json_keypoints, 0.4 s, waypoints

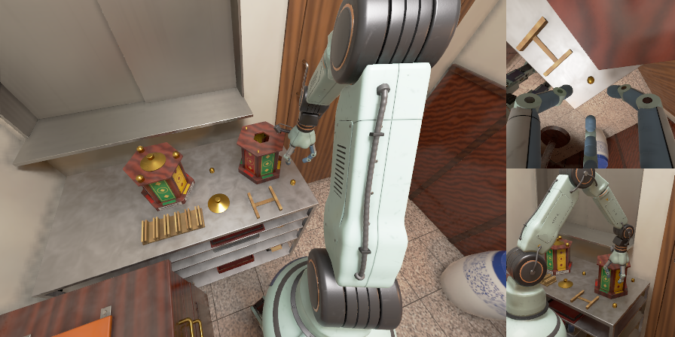R 371 -262 173, 3 4 -100, 13 -99 -3, 59, tips 0 -39 147, 32 18 147, -32 18 147. Base. Head -34 51. Camera 32 168 756, 52 -35 -78, -56 -83 0
{"arm": {"points": [367.4, -266.7, 292.8, 366.2, -223.2, 174.3, 376.1, -301.2, 171.6], "thumb": [0.0, -38.7, 146.6], "index": [31.7, 18.3, 146.6], "middle": [-31.8, 18.4, 146.5]}, "base": [0.0, 0.0, 0.000], "head": [-0.596, 0.898]}

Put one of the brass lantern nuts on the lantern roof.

{"arm": {"points": [350.3, -275.9, 236.2, 330.9, -250.9, 116.5, 374.6, -293.7, 116.1], "thumb": [0.0, -33.3, 146.3], "index": [26.0, 15.2, 146.2], "middle": [-26.1, 15.3, 146.2]}, "base": [-0.1, 0.0, 0.000], "head": [-0.594, 0.898]}
